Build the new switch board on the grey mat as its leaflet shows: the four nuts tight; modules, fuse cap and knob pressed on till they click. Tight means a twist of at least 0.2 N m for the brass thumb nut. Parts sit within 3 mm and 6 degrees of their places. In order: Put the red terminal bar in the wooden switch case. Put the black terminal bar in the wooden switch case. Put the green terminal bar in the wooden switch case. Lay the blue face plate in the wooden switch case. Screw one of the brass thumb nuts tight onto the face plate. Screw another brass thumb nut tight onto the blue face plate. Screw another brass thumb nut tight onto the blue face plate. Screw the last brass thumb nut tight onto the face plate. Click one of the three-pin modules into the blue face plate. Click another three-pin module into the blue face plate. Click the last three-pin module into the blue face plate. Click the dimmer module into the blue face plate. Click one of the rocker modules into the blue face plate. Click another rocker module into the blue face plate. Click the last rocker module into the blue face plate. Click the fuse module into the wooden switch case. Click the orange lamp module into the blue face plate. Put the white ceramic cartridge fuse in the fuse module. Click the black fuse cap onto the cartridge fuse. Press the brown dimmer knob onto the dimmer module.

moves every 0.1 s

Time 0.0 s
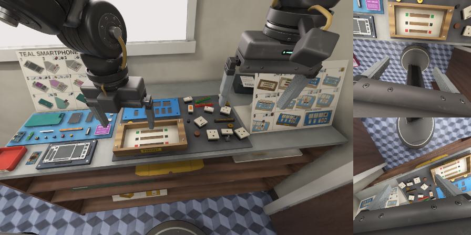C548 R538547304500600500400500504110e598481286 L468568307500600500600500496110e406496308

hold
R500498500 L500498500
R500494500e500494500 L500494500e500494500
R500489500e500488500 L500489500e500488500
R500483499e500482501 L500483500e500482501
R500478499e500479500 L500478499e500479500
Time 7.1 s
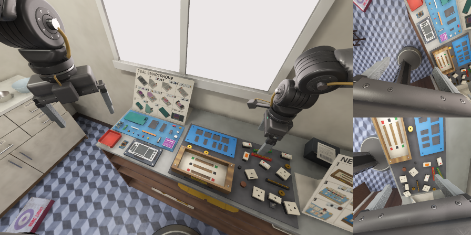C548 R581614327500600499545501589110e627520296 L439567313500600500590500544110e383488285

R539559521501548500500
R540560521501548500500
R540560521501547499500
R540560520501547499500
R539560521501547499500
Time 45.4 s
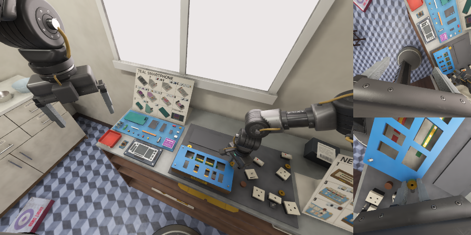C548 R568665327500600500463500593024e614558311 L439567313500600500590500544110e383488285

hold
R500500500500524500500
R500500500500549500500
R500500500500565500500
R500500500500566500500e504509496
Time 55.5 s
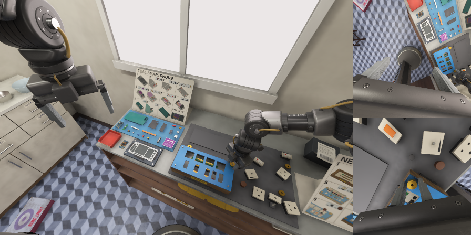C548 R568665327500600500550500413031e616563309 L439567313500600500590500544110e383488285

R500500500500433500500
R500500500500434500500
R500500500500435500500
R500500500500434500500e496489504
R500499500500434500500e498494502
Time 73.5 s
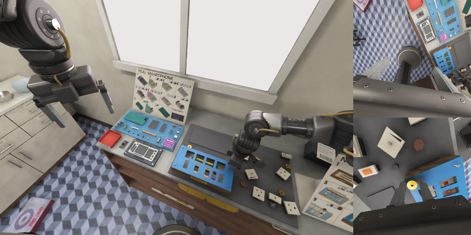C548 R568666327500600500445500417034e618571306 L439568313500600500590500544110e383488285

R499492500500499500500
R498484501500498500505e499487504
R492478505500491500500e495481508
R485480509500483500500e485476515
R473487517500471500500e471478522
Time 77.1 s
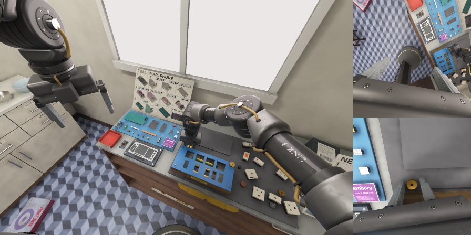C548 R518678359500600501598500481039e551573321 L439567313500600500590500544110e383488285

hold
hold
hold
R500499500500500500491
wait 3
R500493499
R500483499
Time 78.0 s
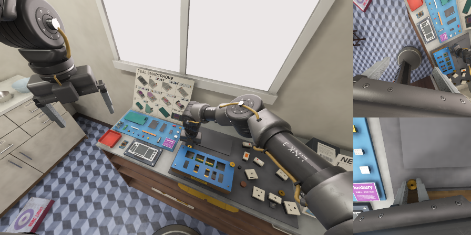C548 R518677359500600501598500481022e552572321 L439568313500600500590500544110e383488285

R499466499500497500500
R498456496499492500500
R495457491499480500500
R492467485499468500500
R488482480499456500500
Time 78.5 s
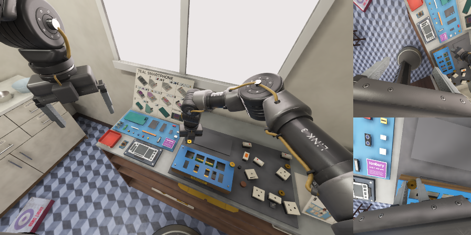C548 R515659355500600500599500512022e557557324 L439567313500600500590500544110e383488285

R485493477500448500500
R484499475500443500500
R485500474500442500500e493492500
R484500473499441500500e492496500
R484500474499442500500e492499500
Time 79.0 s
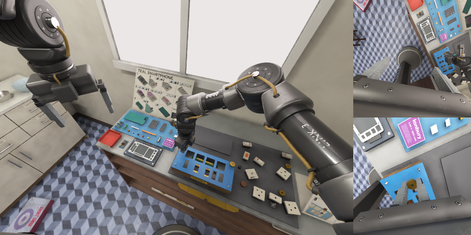C548 R509658344500600500554499584022e553550324 L439567313500600500590500544110e384488285

R484499475499443500500e491500499
R485500475499443500500e491501500
R485500475500445500500e491502500
R486501477500448500500e490500498 Le500501499
R488499481500457500500e493503499
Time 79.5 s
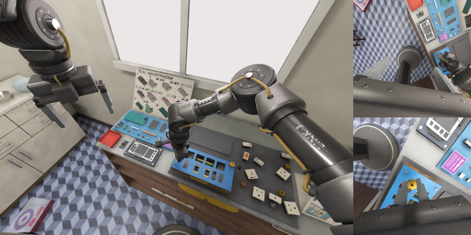C548 R501658331500600500456500590022e549551323 L439568313500600500590500544110e383488285

R492501486499468500500e494503499
R495506491499481500500e496507499
R498510496500492500500
R500509499
hold
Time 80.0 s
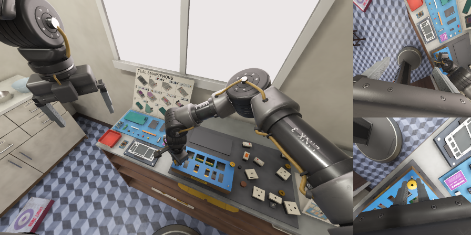C548 R499661327500600500436500577022e546553323 L439567313500600500590500544110e383488285

hold
hold
R497500498
R495502496e500507499
R495504496e502511499
R498505498e502513500
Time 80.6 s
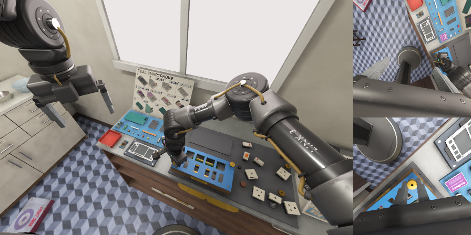C548 R497662326500600500436500577022e546556323 L439567313500600500590500544110e384488285

R500505501
R500505500
R500504500
R500504499e503507499
hold
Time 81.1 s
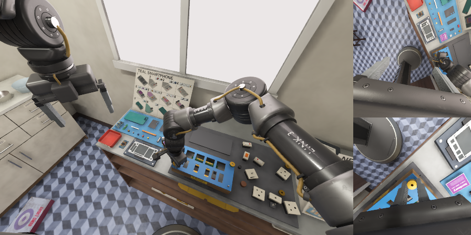C548 R497665326501600500436500577022e547560323 L439567313500600500590500544110e384488285

R500501500500499501500
R500501500
hold
hold
R500500500500525500500
R500500500500550500500
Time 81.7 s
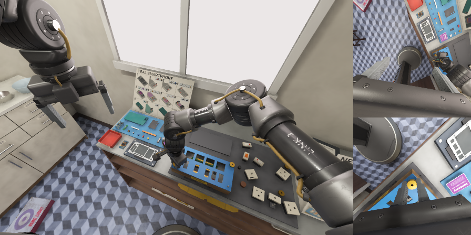C548 R497665326500600500443500582022e548562323 L439568313500600500590500544110e383488285

R500500500500564500500
R500500500500565500500
R500500500500566500500
R500500500500566500500
R500500500500566500500e503508499
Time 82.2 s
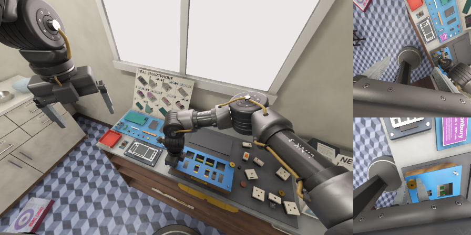C548 R497665327500600500548500588022e552571322 L439568313500600500590500544110e383488285

R500500500500566500500e501503500
R500500500500566500500e500500500
R500500500500566500500e500500500
R500500499500566500500e500501500
R500500499500566500500e500500500
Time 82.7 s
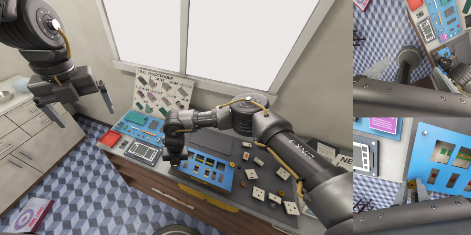C548 R497665327500600500600500495022e552571322 L439568313500600500590500544110e383488285

R500500499500566500500e499501500
R500500499500565500500e498500500
R500500500500566500500e499501500
R500500500500566500500e499501500
R500500500500566500500e499499500
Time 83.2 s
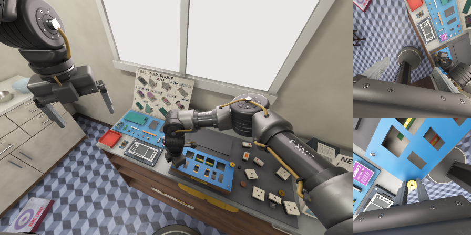C548 R497665327500600500540500408022e552571322 L439568313500600500590500544110e383488285

R499500500500566500500e499500500
R499500500500566500500e498500500
R499500500500567500500e499500500
R499500500500566500500e499500500
R499500500500562500500
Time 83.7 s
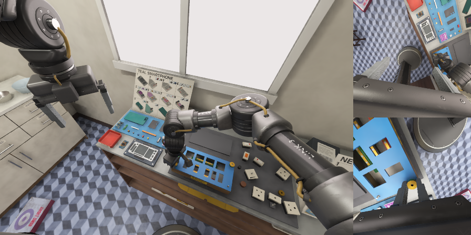C548 R497665327500600500435500424022e552571322 L439567313500600500590500544110e383488285

R500500500500545500500
R500500500500526500515
R500500500500511500509
hold
hold
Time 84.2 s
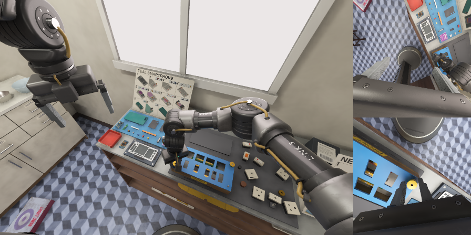C548 R497665327500600500408500460031e553574321 L439567313500600500590500544110e383488285

R500500500500495500500
R500500500500475500500
R500500499500452500500e494485503
R500499499500437500500
R500499500500434500500
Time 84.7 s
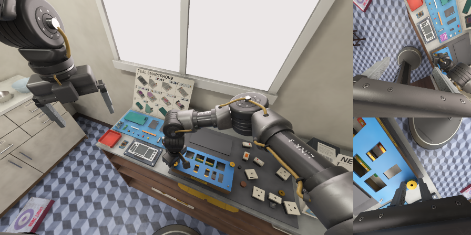C548 R497665326500600500442500419031e551569322 L439567313500600500590500544110e383488285

R500500500500434500500
R500500500500434500500e490482502
R500500500500434500500
R500499500500434500500
R500499500500434500500e496491500
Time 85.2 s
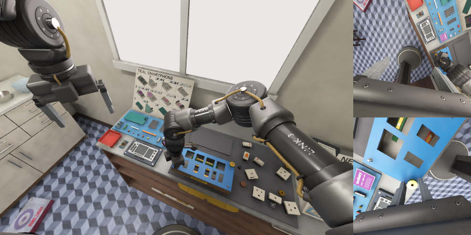C548 R497665327500600500548500412031e547561323 L439567313500600500590500544110e383488285

R500500500500434500500e500499500
R501500500500434500500e501500500
R501501500500435500500e499498500
R500499500500434500500e500499500
R500500500500434500500e502503500
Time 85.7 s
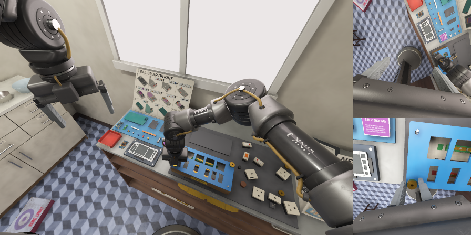C548 R497665326500600500600500493031e547560322 L439568313500600500590500544110e383488285

R500500500500434500500e501501500
R500500500500434500500e500500500
R500500500500434500500e500501500
R500499500500433500500e501501500
R500499500500433500500e500500500
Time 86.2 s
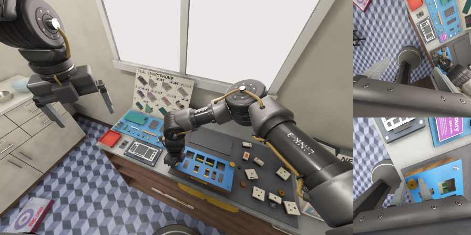C548 R497665327500600500539500592031e547561322 L439568313500600500590500544110e383488285

R500500499500434500500e501501500
R500501499500434500500e499498500
R500500500500434500500e499498500
R500499501500434500500e500499500
R501500500500436500500e500498500
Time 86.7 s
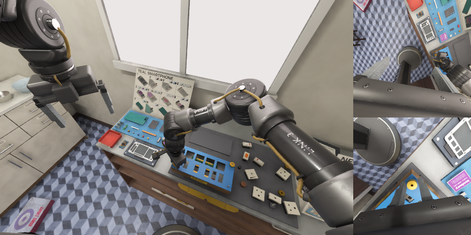C548 R497665327500600500434500575031e547560323 L439568313500600500590500544110e383488285

R501500500500449500500
R500500500500465500483
R500500500500482500500
hold
hold
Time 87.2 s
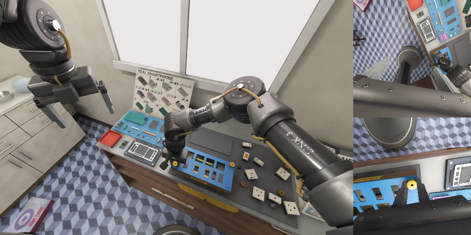C548 R497666327500600500404500530023e546558322 L439568313500600500590500544110e383488285

hold
hold
R500499500500525500500
R500500500500550500500
R500500500500565500500
R500500500500566500500
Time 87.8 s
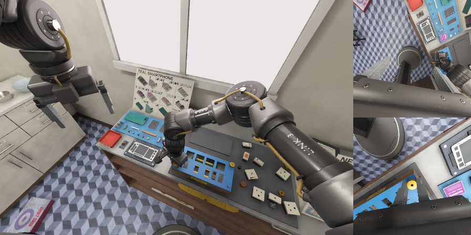C548 R497666327500600500433500574022e548563322 L439568313500600500590500544110e383488285

R500500500500566500500
R500500500500566500500
R500500499500565500500
R500500499500566500500e506513498
R500500499500567500500e503507499
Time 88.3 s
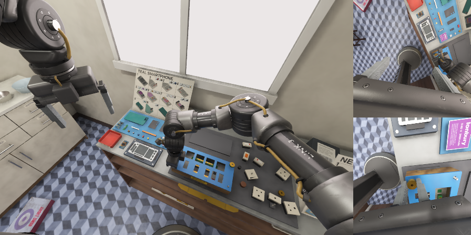C548 R497666326500600500537500593022e552571321 L439568313500600500590500544110e383488285

R500500499500567500500e500500500
R500500499500565500500e501501500
R500500499500566500500e500500500
R500500499500566500500e500501500
R500500499500566500500e500500500
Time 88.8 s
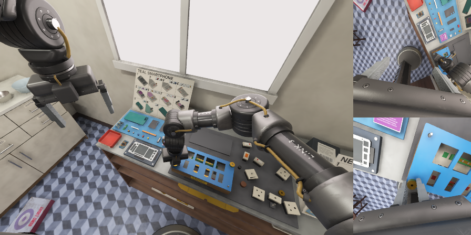C548 R497665326500600500600500506022e552571321 L439567313500600500590500544110e383488285

R500500499500566500500e500499500
R500500499500566500500e499500500
R500500499500565500500e499500500
R500500499500566500500e500501500
R500500499500567500500e499501500
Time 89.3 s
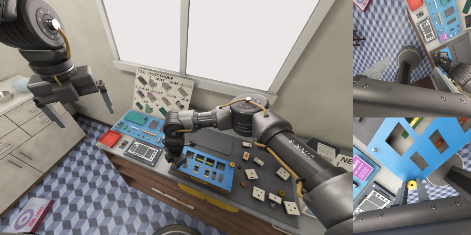C548 R497665326500600500559500419022e552572321 L439568313500600500590500544110e383488285

R500500499500566500500e499500500
R500500499500566500500e499501500
R500500499500566500500e499501500
R500500499500566500500e499500500
R500500499500564500500e499501500
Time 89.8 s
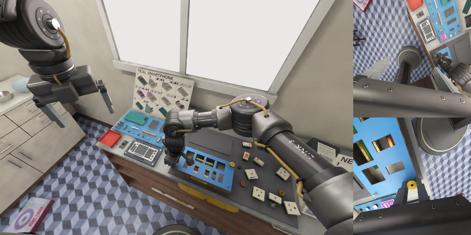C548 R497665326500600500452500412022e552572321 L439568313500600500590500544110e383488285

R500500499500551500500
R500500499500536500515
R500500499500519500509
hold
hold
